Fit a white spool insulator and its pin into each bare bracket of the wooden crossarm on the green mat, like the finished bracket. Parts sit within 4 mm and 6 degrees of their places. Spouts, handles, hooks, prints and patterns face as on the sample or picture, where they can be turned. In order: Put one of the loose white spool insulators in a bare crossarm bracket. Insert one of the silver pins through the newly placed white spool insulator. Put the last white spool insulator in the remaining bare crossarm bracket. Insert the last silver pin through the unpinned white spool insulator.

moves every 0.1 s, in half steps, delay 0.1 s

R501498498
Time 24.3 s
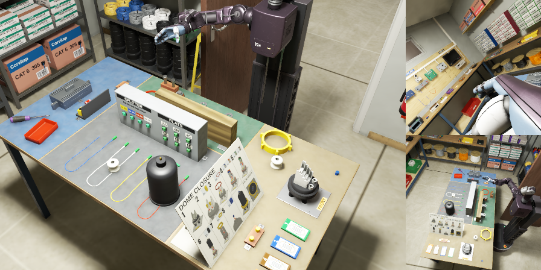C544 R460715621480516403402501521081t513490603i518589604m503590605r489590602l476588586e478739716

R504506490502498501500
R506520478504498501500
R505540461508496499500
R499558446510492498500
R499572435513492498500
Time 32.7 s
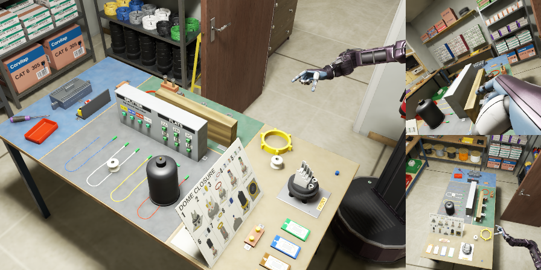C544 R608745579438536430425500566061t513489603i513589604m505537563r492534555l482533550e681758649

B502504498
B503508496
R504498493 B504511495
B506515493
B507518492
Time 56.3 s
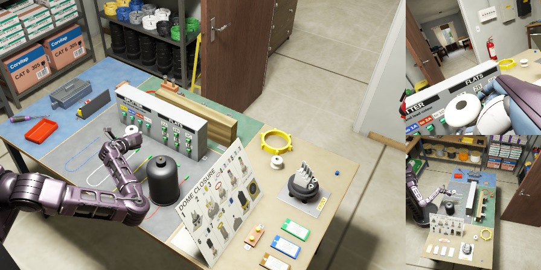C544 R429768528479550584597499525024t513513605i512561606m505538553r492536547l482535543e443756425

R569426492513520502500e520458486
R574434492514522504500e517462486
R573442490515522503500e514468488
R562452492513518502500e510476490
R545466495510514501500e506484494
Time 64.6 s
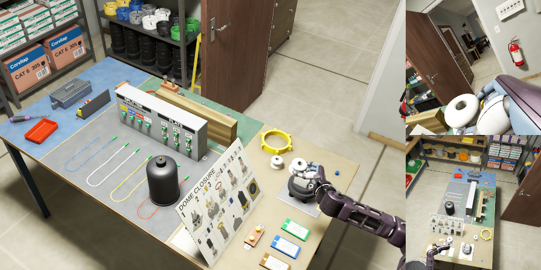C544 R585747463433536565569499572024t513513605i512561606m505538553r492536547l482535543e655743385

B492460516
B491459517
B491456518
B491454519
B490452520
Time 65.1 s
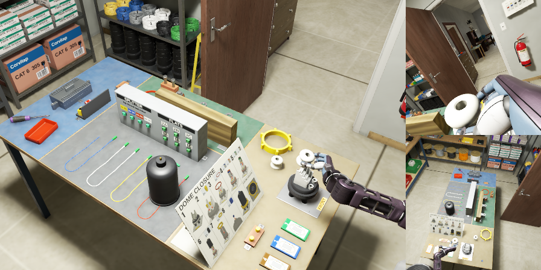C544 R593747473429536560564499577024t513513605i512561606m505538553r492536547l482535543e668743400

B490451521
B490450521
B490448521
B489445522
B488444523
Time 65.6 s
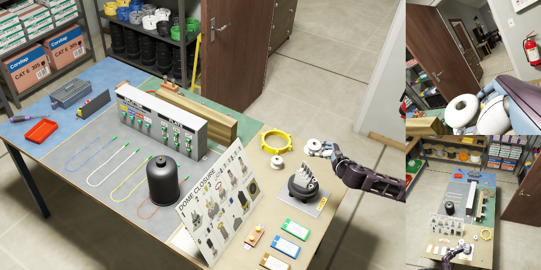C544 R602747487424536554558499581024t513513605i512561606m505538553r492536547l482535543e682743419

B488444524
B489442524
B489440525
B488439525
B487439525
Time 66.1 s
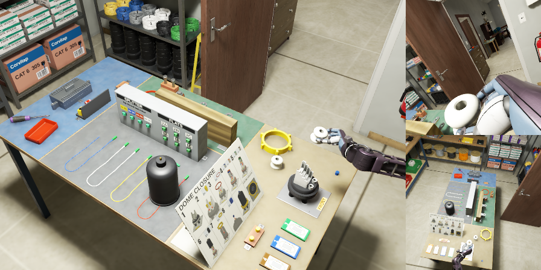C544 R612747504420536547550499586024t513513605i512561606m505538553r492536547l482535543e698743444

B487437526
B488437526
B488435527
B487436526
B487436527
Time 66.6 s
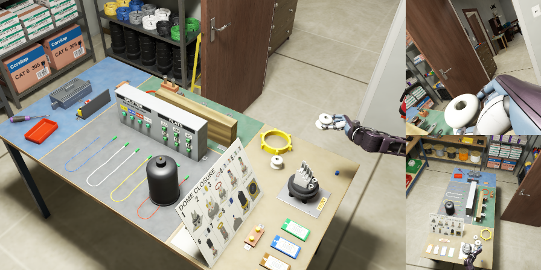C544 R621747523415536539542500591024t513513605i512561606m505538553r492536547l482535543e712743471

B487435527
B487434527
B487435527
B487434527
B487434527
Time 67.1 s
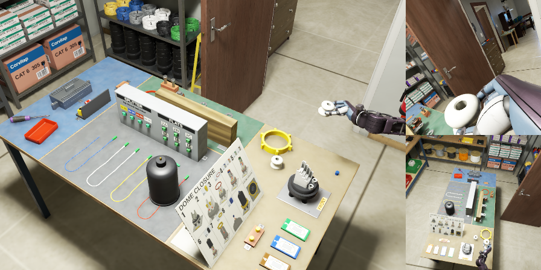C544 R628747544412536530532499595024t513513605i512561606m505538553r492536547l482535543e723743501

B487435527
B488435527
B488435527
B487434527
B487437526
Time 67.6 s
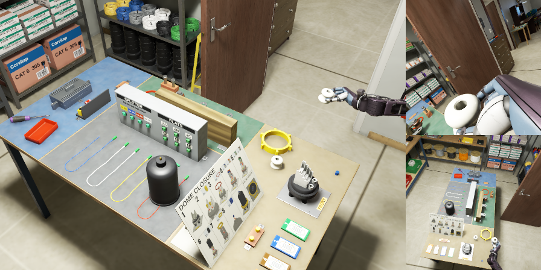C544 R632747565409536521523499597024t513513605i512561606m505538553r492536547l482535543e732743532

B487436526
B488437526
B488439526
B488440525
B488440525
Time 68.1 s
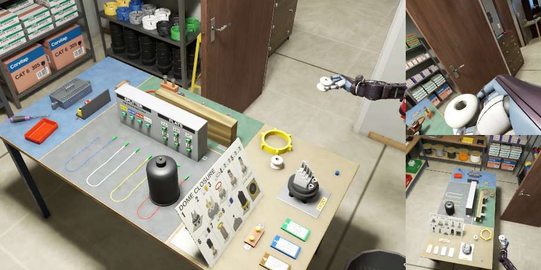C544 R635747586408536512513500599024t513513605i512561606m505538553r492536547l482535543e737743563

B488441524
B488443523
B489444523
B489446523
B489447522
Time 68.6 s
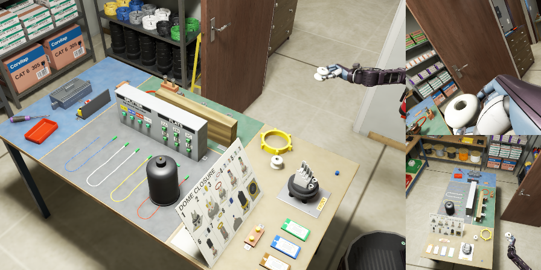C544 R636747605407536504504500600024t513513605i512561606m505538553r492536547l482535543e739743591

B490448521
B490450520
B490451520
B491454520
B491456519
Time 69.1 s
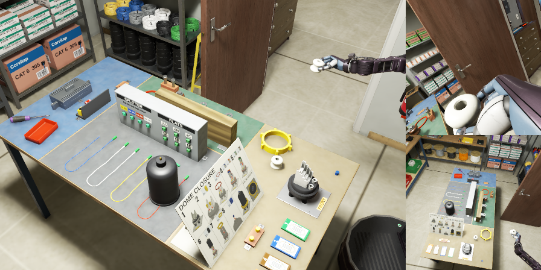C544 R635747622407536497496500600024t513513605i512561606m505538553r492536547l482535543e739743617

B491457518
B492460516
B492462515
Rt500517497 B492464515
B493467514
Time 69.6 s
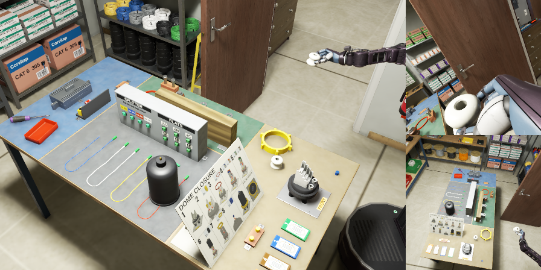C544 R633747635407536491490500600024t513513605i512561606m505538553r492536547l482535543e737743637

B494469513
B494471512
Rt503517497 B494473511
B495476510
B495477509
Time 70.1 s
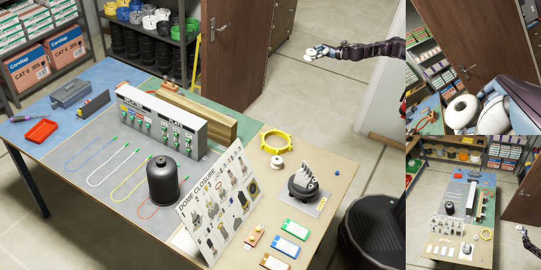C544 R631747644408536487485500599024t511513605i512561606m505538553r492536547l482535543e735743652

B496480508
B496483507
B497486506
B497488505
B498490504
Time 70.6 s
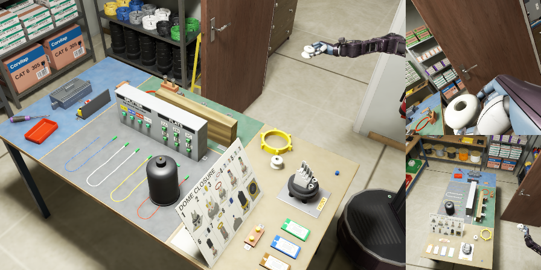C544 R630747650408536484483499599024t512513605i512561606m505538553r492536547l482535543e734743661

B499493503
B499496502
hold
hold
hold
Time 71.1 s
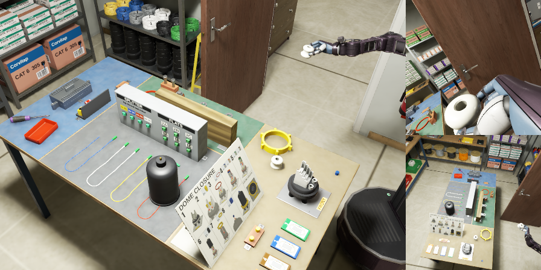C544 R629747652408536483482499598024t512513605i512561606m505538553r492536547l482535543e733743664

Rt503517497
hold
hold
hold
hold
B501498502
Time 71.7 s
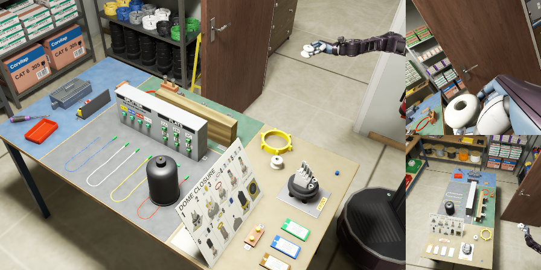C544 R629747652408536483482499598024t512513605i512561606m505538553r492536547l482535543e733743664

B502493505
B503488508
B504483512
B506478515
B508473519
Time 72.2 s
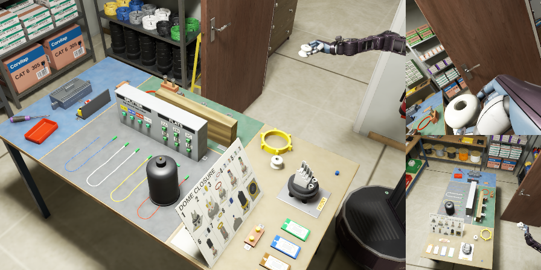C544 R626747653409536481480499598024t512513605i512561606m505538553r492536547l482535543e729743668

B509469522
B510465525
B512461528
B513457530
B514454532
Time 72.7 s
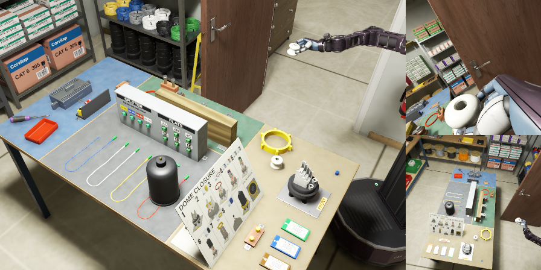C544 R613747656410536475473499596024t512513605i512561606m505538553r492536547l482535543e713743680

B515451535
B516448537
B517445539
B517444541
B518441543
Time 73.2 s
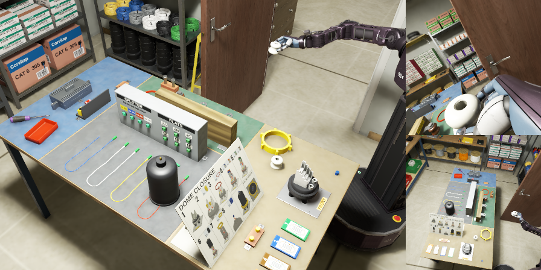C544 R587747660415536462459499591024t512513605i512561606m505538553r492536547l482535543e685743697

B519440542
B520438543
B519439544
B519438545
B519438544
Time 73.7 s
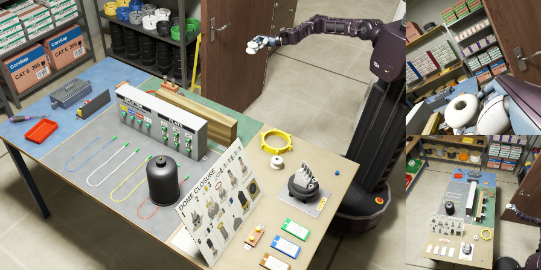C544 R558747659422536449445499583024t513513605i512561606m505538553r492536547l482535543e649743712

B520438544
B519440543
B518442542
B518442542
B518444540
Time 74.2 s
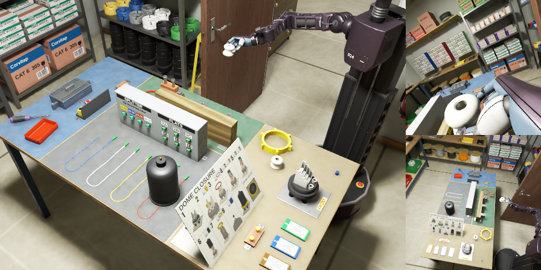C544 R530747654432536437432500573024t513513605i512561606m505538553r492536547l482535543e611743720

B517446538
B515450536
B514453534
B513455532
B512460528
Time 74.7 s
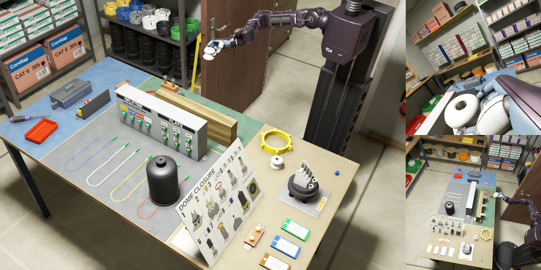C544 R506747646441536428422499563024t513513605i512561606m505538553r492536547l482535543e577743723

B511463526
B510467523
B508472520
B507477517
B505481514
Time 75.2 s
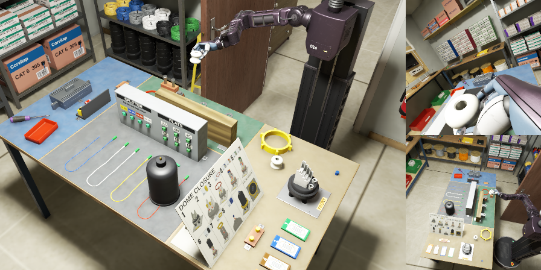C544 R490747639448536423417500555024t513513605i512561606m505538553r492536547l482535543e554743722

B504486510
B502491506
hold
hold
hold
